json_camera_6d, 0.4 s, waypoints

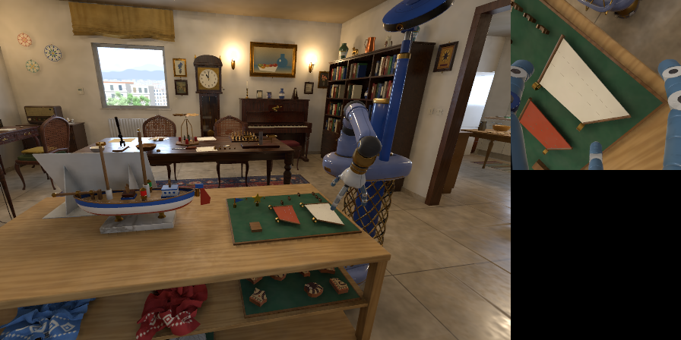R 360 113 965, -11 77 63, 26 64 -73, 142, tips 0 -82 146, 72 41 147, -71 41 147. Base. Camera 507, 2 -95 -31
{"arm": {"position": [0.360, 0.113, 0.965], "rotation": [0.960, -0.078, 0.270, 0.256, 0.637, -0.727], "gripper": 0.142, "thumb": [0.000, -0.082, 0.146], "index": [0.072, 0.041, 0.147], "middle": [-0.071, 0.041, 0.147]}, "base": [0.000, 0.000, 0.000]}

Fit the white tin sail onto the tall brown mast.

{"arm": {"position": [0.360, 0.112, 0.965], "rotation": [0.960, -0.076, 0.271, 0.256, 0.636, -0.728], "gripper": 0.142, "thumb": [0.000, -0.082, 0.146], "index": [0.071, 0.041, 0.147], "middle": [-0.071, 0.041, 0.147]}, "base": [0.010, 0.039, -0.109]}
